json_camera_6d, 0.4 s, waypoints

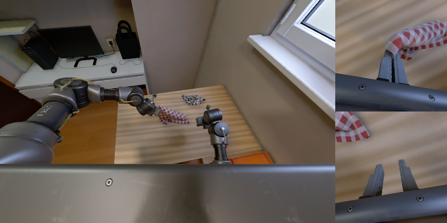R 237 95 791, -1 34 94, 100 -5 3, 29. L -76 -11 786, 19 6 98, 85 49 -19, 2. Base. Head 0 58. Camera 845, 0 -53 -85
{"right": {"position": [0.237, 0.095, 0.791], "rotation": [-0.055, -0.939, 0.339, 0.998, -0.047, 0.032], "gripper": 0.029}, "left": {"position": [-0.076, -0.011, 0.786], "rotation": [0.488, -0.872, -0.036, 0.852, 0.486, -0.194], "gripper": 0.002}, "base": [0.000, 0.000, 0.000], "head": [0.000, 1.014]}

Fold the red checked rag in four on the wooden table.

{"right": {"position": [0.238, 0.095, 0.791], "rotation": [-0.055, -0.939, 0.339, 0.998, -0.047, 0.032], "gripper": 0.029}, "left": {"position": [-0.028, -0.021, 0.712], "rotation": [0.453, -0.872, -0.184, 0.844, 0.486, -0.228], "gripper": 0.004}, "base": [0.000, 0.000, 0.000], "head": [0.000, 1.013]}
